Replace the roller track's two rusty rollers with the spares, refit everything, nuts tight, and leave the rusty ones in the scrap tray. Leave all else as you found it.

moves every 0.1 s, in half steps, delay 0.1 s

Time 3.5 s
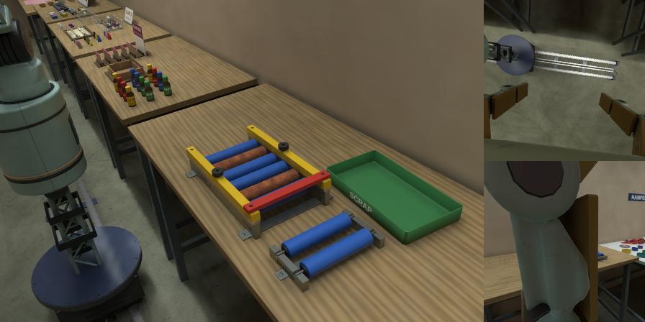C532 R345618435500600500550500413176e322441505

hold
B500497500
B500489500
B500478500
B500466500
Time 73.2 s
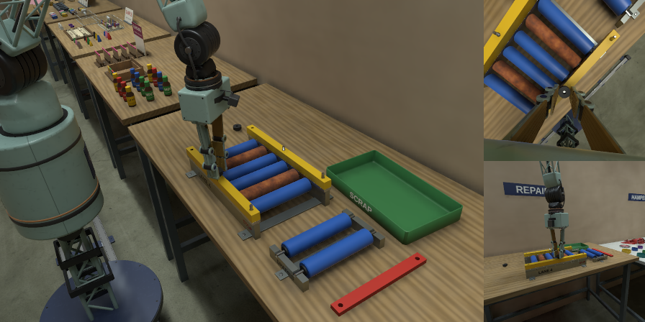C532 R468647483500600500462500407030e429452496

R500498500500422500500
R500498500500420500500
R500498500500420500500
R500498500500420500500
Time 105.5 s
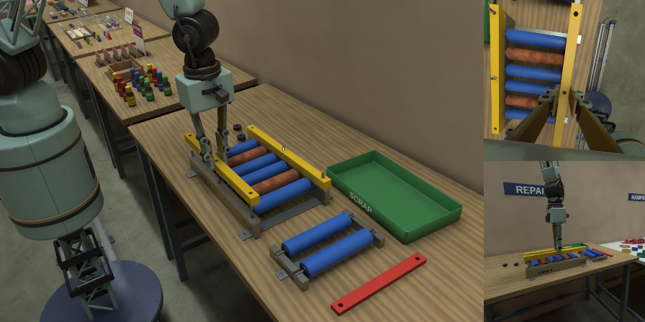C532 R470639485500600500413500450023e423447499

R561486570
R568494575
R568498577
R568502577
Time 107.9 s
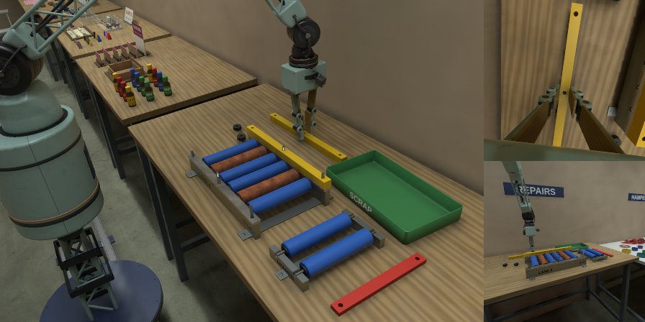C532 R537667559500600500413500450024e465489548

hold
R500502500500500500516
hold
hold
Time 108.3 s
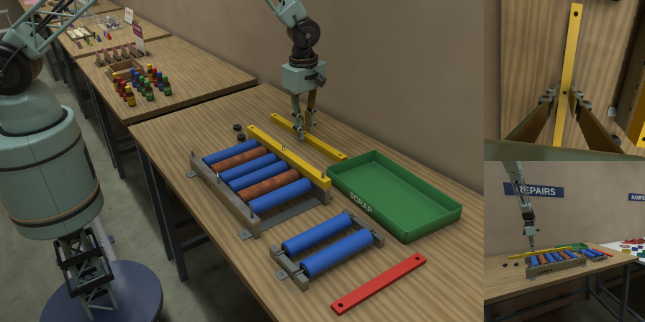C532 R537667559500600500413500450028e466489549

hold
hold
hold
R500474500
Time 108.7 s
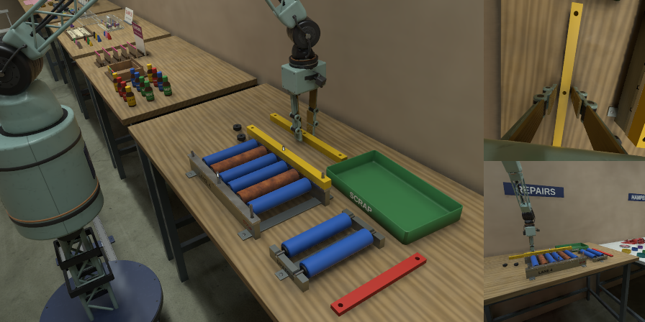C532 R537667559500600500413500450040e466489549

R499450496500500500505
R488442478
R480452454
R473456434
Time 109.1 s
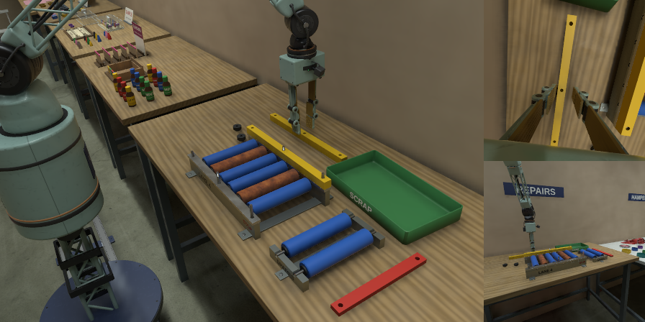C532 R536658556500600500414500450045e462483547

R469454423
R465458419
R466462417
R466464417
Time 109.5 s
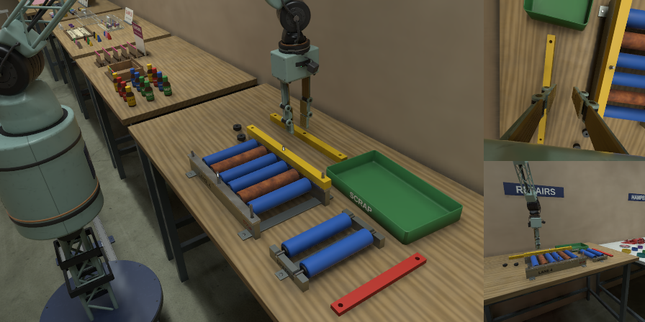C532 R528648539501600501413501450045e455473536

R464468417
R464472415
R466478417
R469492432
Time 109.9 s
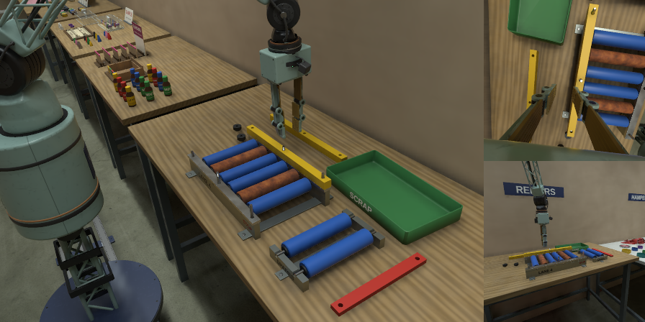C532 R520641521501600501414501450045e448464525

R477502447
R487510469
R496512487
R501510496
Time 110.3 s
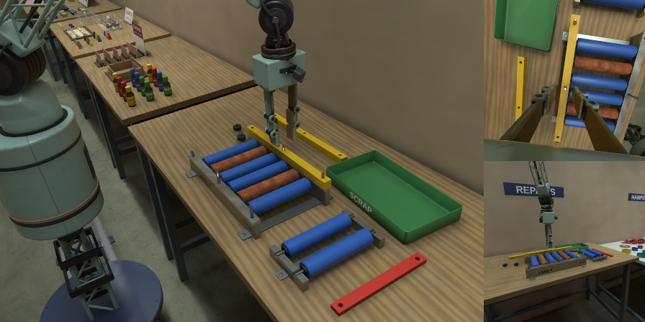C532 R516642511500600501413501450045e445462517

hold
hold
hold
hold
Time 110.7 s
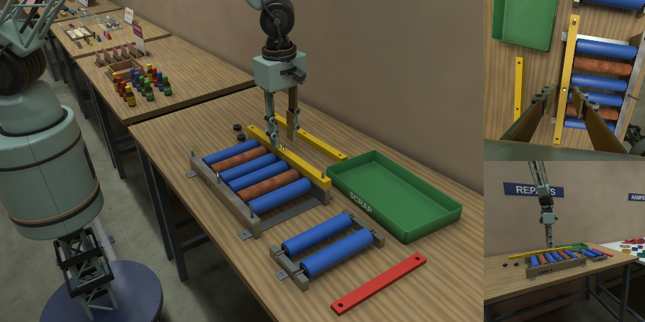C532 R516643511500600500413500450045e446463517

hold
R500516500
R498532500
R500540500
R500532500
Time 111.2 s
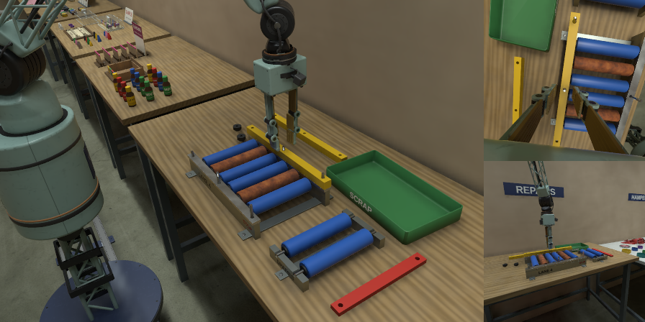C532 R516646511500600500413500450045e448465517

R500522500
R500518500
R500510500
hold
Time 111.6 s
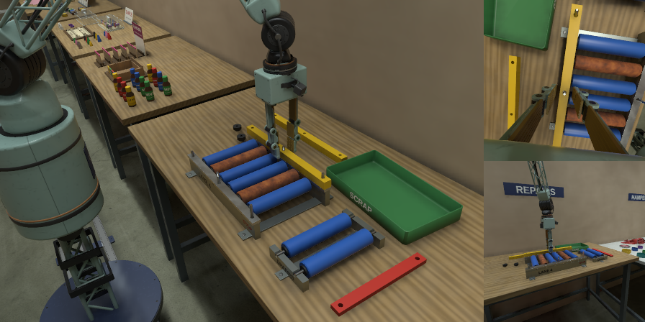C532 R516652511500600500413500450045e451469517

hold
R500500500500500500460
R500500500500500500460
R500500500500500500460
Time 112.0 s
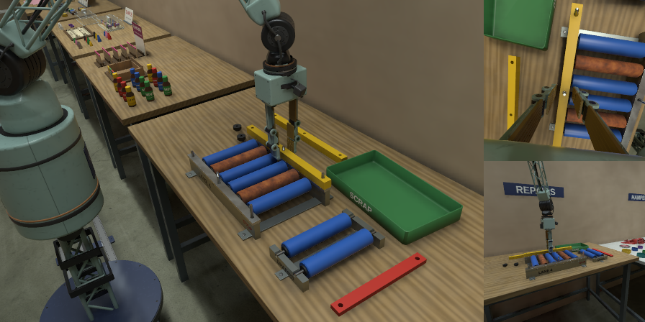C532 R516652511500600500413500450044e451469517

R500500500500500500468
R500500500
hold
hold
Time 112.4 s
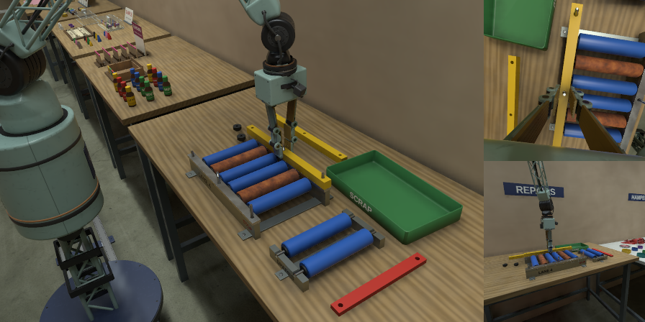C532 R516652511500600500413500450023e451469517

hold
R500478500
R500458500
R498442500
R502442502
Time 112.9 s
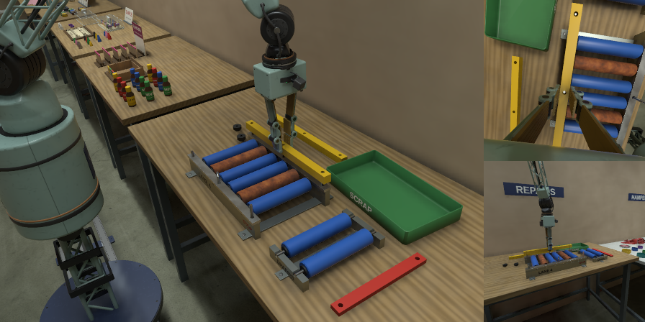C532 R516646511500600500413500450023e449466517

R502454513
R503472529
R505498554
R505514574
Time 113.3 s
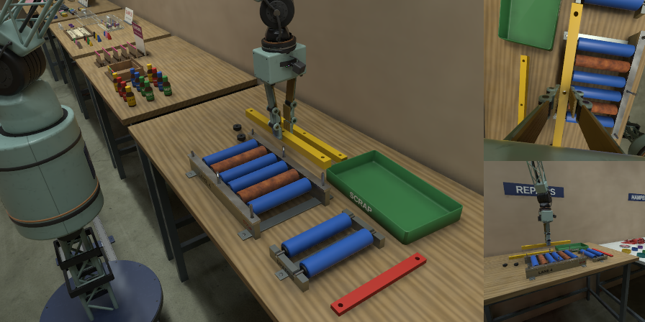C532 R516638515500600500413500450023e444461519

R508530585
R507538587
R507546587
R506554582
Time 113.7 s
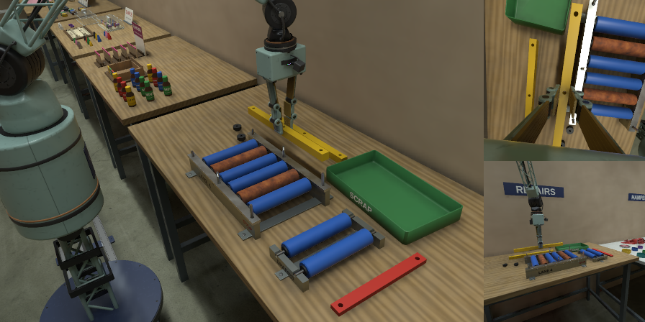C532 R518645534499600499413499450023e448465531

R505560576
R504562568
R506560550
R503554529
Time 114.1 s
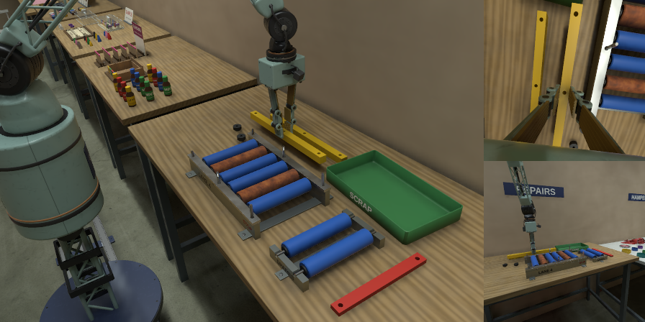C532 R519659550499600499413498450023e455474542

R500542512
R500526502
R498512498
hold
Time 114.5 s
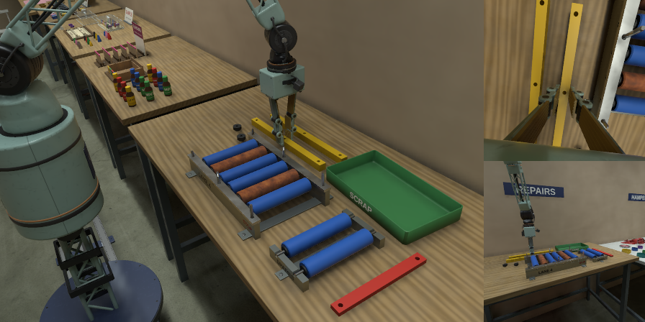C532 R519667552500600500414500450024e460480545

hold
hold
R500502500500500500516
hold
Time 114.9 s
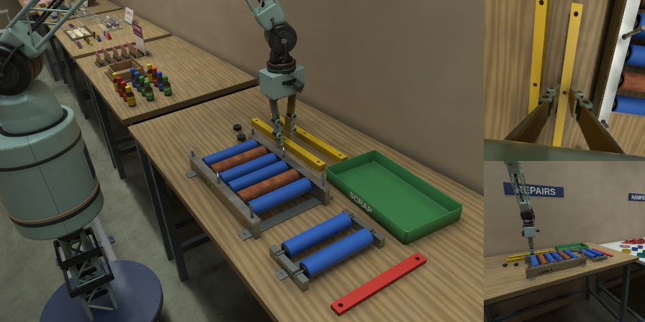C532 R519667552500600500413500450024e460481545

hold
hold
hold
hold
R500474500
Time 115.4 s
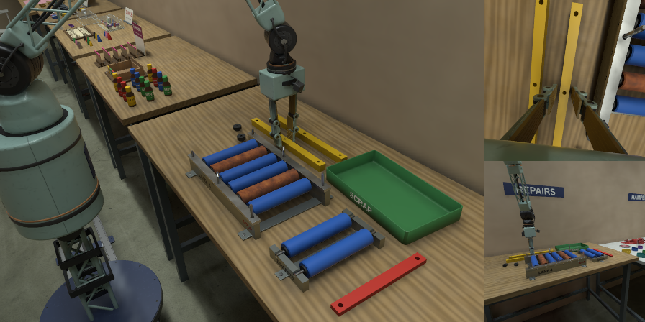C532 R519667552500600500413500450040e460481545

R498448498502500500500
R489436484508500503500
R478440466515500509500
R461446442518500511500
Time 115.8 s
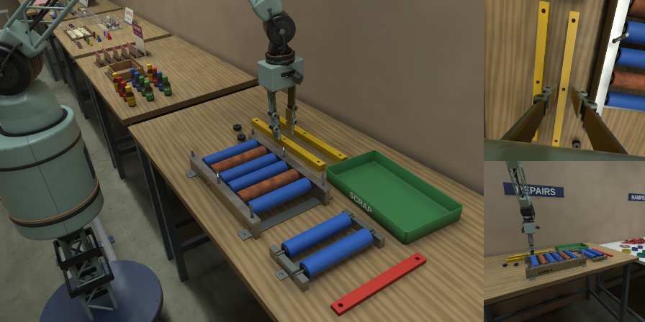C532 R518658551499600502413500450040e455474542

R446450426518500511500
R440462416518500513500
R438470414518500513500
R438476412520500514500
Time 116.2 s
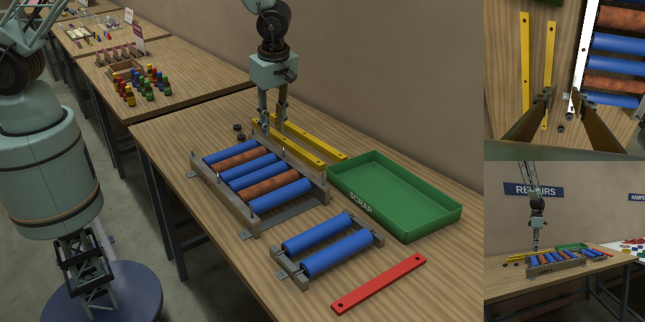C532 R508647536493599515413501450040e449466525

R435480409518500513500
R435486407518500515500
R435486409518500515500
R435488409516498513500
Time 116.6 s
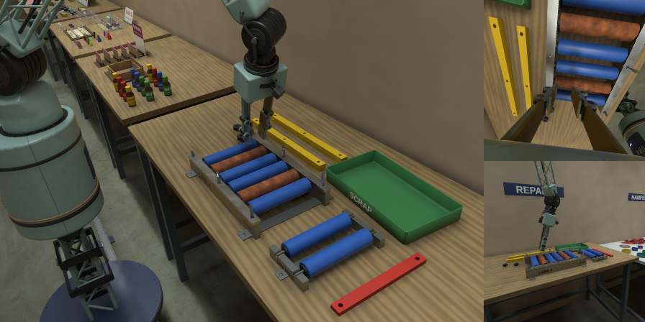C532 R494643517486595528413502450040e444463506

R435490409516498513500
R435494409518498515500
R435500409518500515500
R443504421516500515500
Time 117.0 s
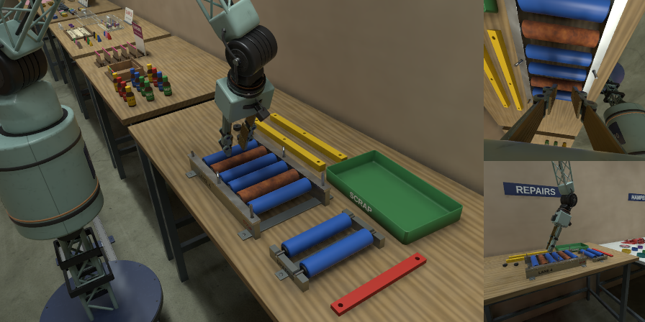C532 R480640498479589541413502450040e440465486

R454504437514498513500
R471510458508498510500
R482512477
R492506490
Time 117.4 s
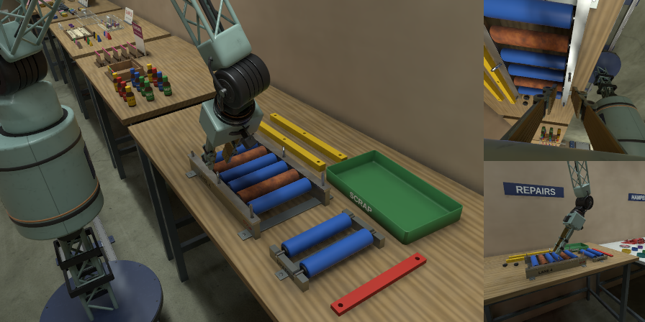C532 R470641484473582551413501451040e439471470

hold
R500502500
hold
hold
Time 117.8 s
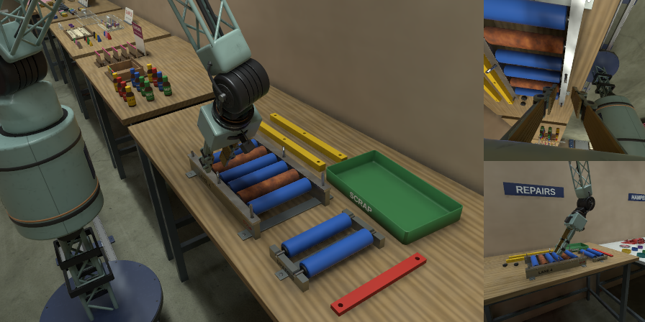C532 R469642483472582550413500451040e439471469

hold
R500516500
R500534500
R500548500
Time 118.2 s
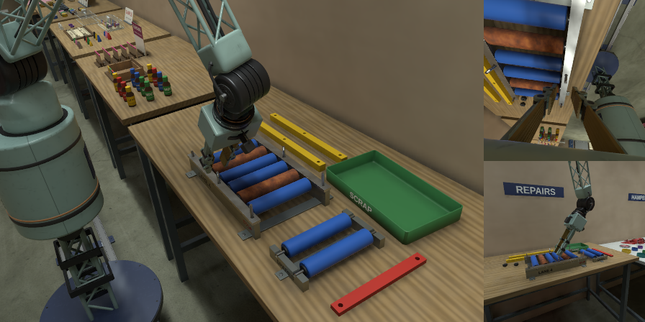C532 R469643483472582550413500450040e440472469

R500548500
R500540500
R500530500
R500516500
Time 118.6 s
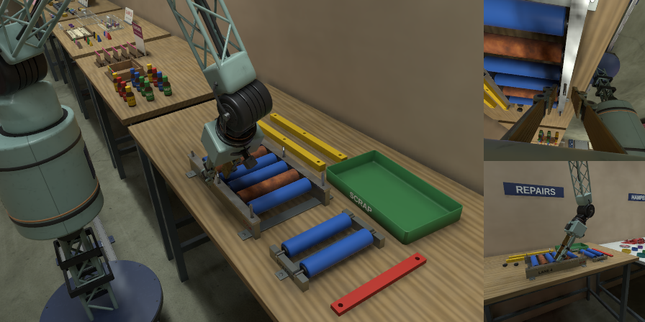C532 R469653483471581550413500450040e445479466

hold
hold
R498500500500500500460
R500500500
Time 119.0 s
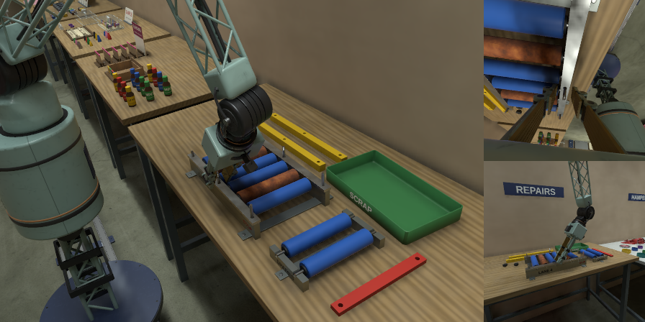C532 R469655483471582550413500450040e446481466

hold
hold
hold
hold
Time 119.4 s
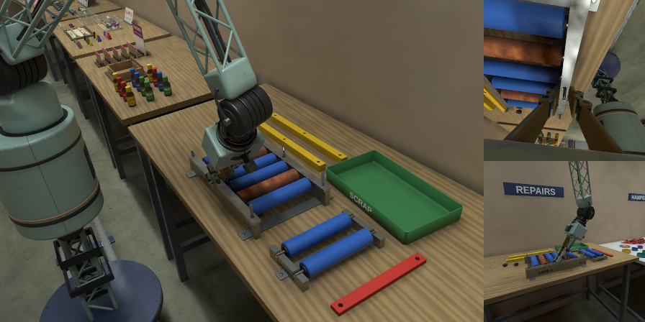C532 R469655483471582550413500450023e446481466

hold
hold
R500474500
R500450500
R498434500
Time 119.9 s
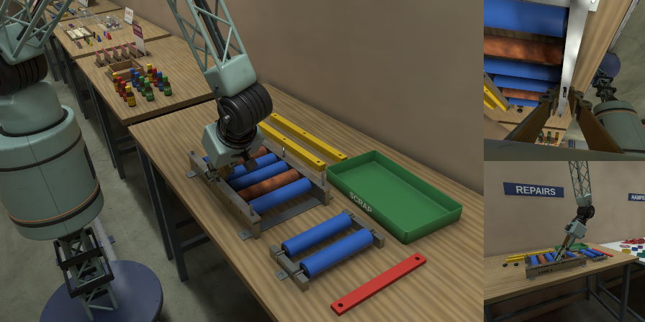C532 R469652483471582550413500450023e445480466

R504434503
R519448520
R537468541
R556486563
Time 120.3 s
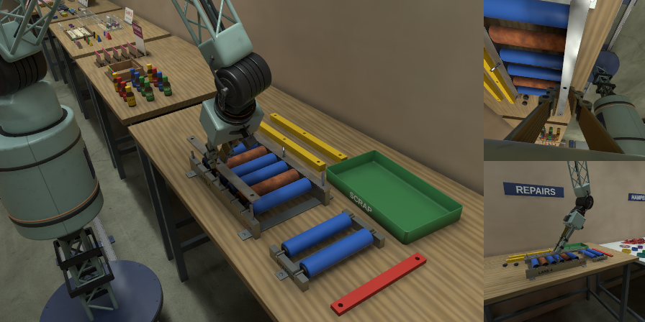C532 R471639486472582550413500451023e439470471

R564492574
R570496577500500498500
R570500577
R568502577
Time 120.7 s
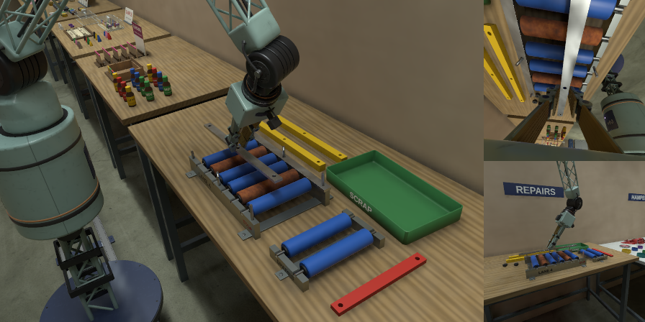C532 R485638501469582548414498449023e446472483

R570506577
R570508577
R569508579
R569510579
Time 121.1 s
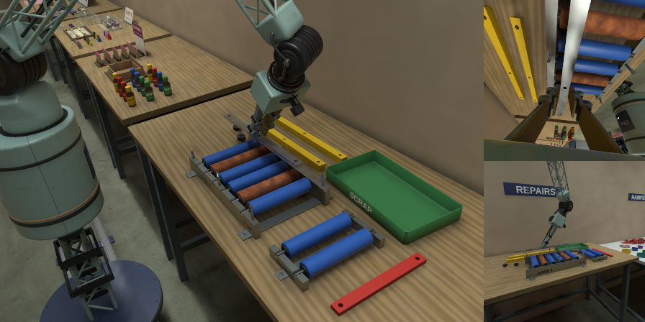C532 R501639518469582548414498449023e454477494

R568512577
R570516575
R570518575
R568522577
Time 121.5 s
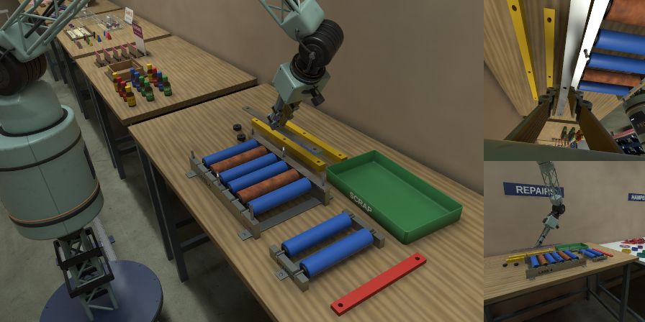C532 R516641535469582548414498449023e462484505

R568526575
R566530573
R563536570
R551540556
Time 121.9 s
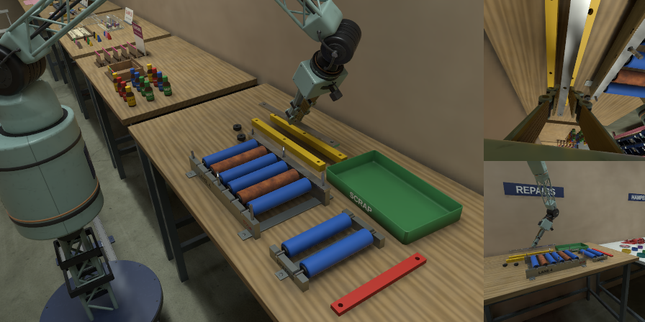C532 R530647551469582548414498449023e470495516

R536542539
R519532520
R509524508
hold
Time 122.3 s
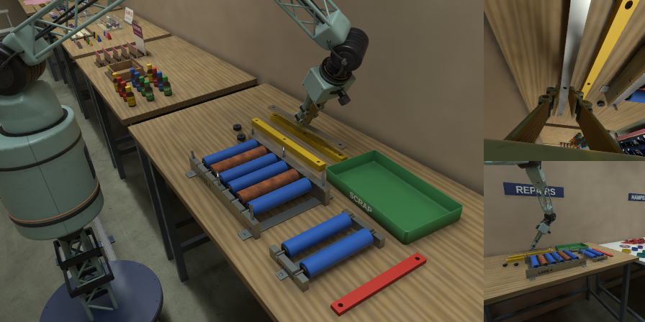C532 R537655559470582549414499449023e476505521

R500504498
hold
hold
R502510498
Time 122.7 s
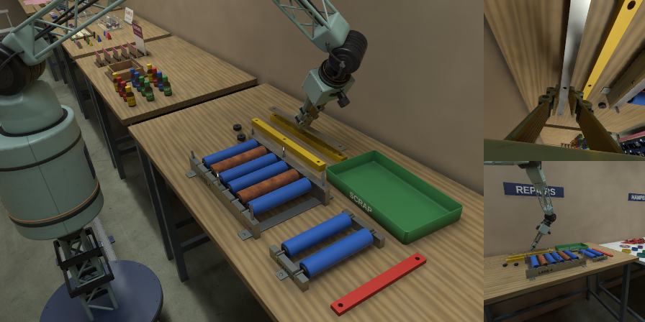C532 R537656559471582550413500450023e476505521

R502522498
R500528500
R500524500
R500512498500502498500
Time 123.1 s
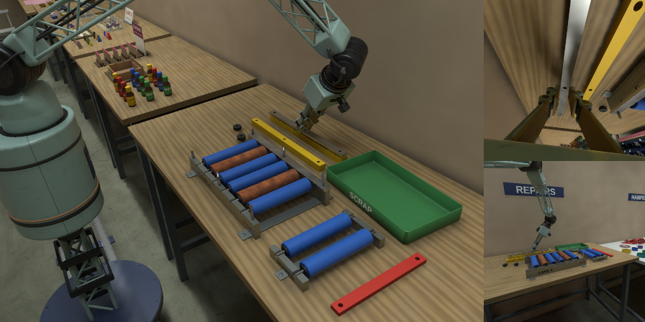C532 R537661559471582550414499450023e478509521

hold
hold
hold
R500502502500500500514
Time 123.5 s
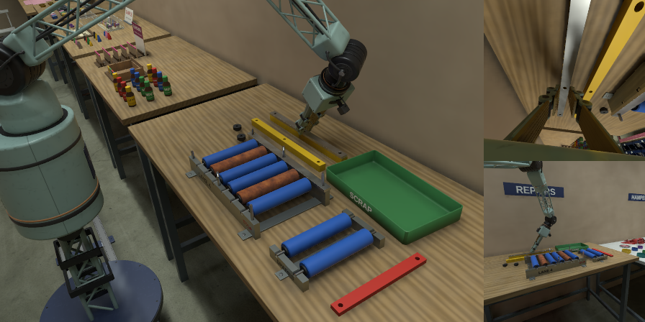C532 R537662559472582550413500450023e478509520

hold
hold
R500500500
hold
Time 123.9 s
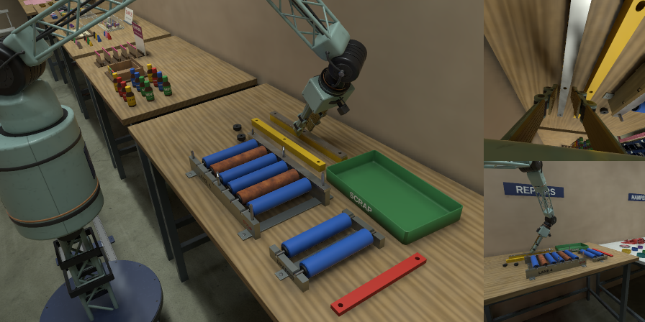C532 R537662559472582550413500450038e478509521

hold
hold
R500484500
R499466496500500500503
R489454472
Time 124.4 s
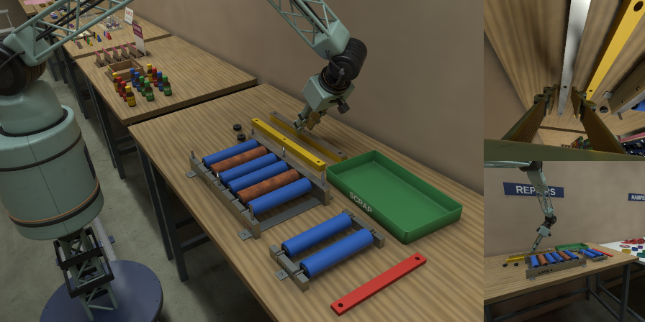C532 R537660559472582550413500450038e477509521

R475454443
R465458421
R461460408
R460464404500498502500
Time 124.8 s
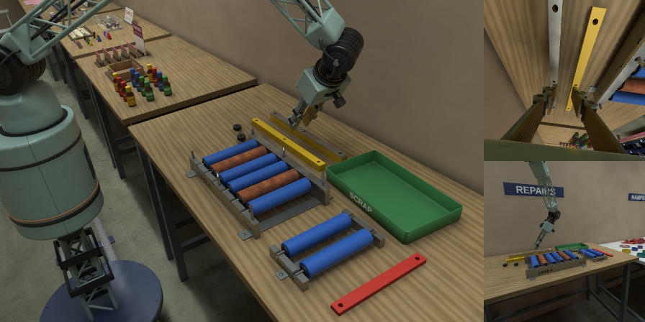C532 R532650546473582550413501451041e472499514

R458468401
R458472401
R458476401
R463482412
